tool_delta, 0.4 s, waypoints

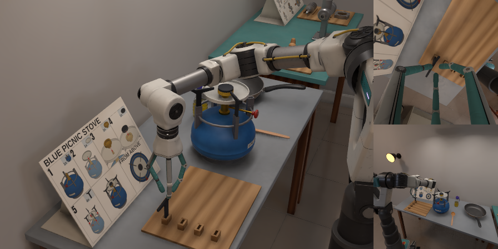R -46 952 1139, 0 100 0, 91 0 -41, 21, tips 0 -17 200, 14 8 199, -15 9 200. Base. Camera 1089, 1 53 85, 100 -1 0

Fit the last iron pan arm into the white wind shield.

R503495534500500500501t500500500i500500500m500500499 B500500500
